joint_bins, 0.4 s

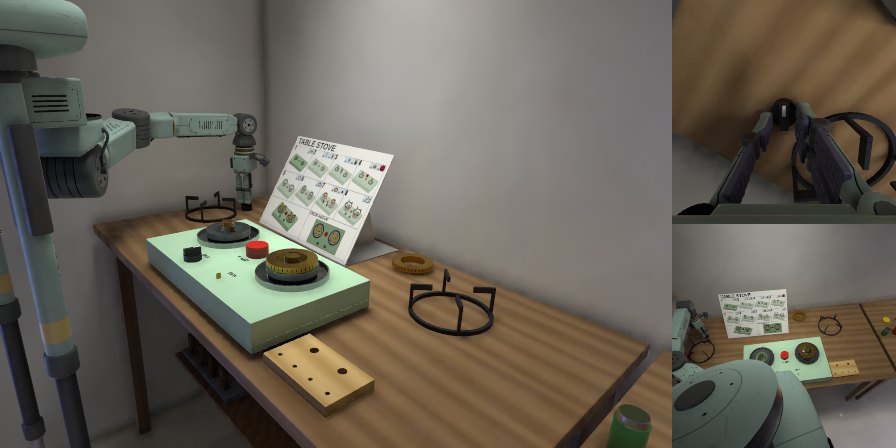R joints -49 98 97 61 80 88 54, 850 206 46, 1 0 -100, -91 -41 0, 27. Torso joints 618. Base. Camera -146 -943 445, 76 58 -31, 61 -79 3

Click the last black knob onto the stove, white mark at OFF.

127 124 130 129 130 124 128 58 128 128 128 128
